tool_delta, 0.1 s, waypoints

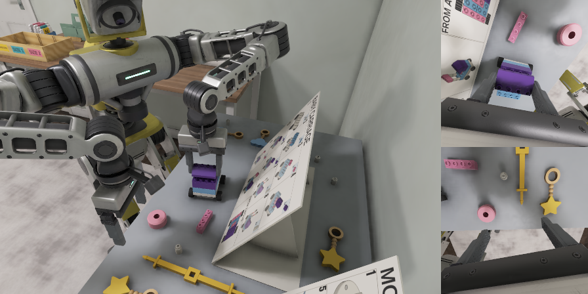R -191 463 356, 0 100 0, -16 0 -99, 98. L -41 468 516, 0 100 0, -99 0 15, 63. Base. Camera 574, 0 61 80, 100 0 0

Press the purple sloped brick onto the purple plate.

R500500500500500499500 L501500505500500500490 B499500500
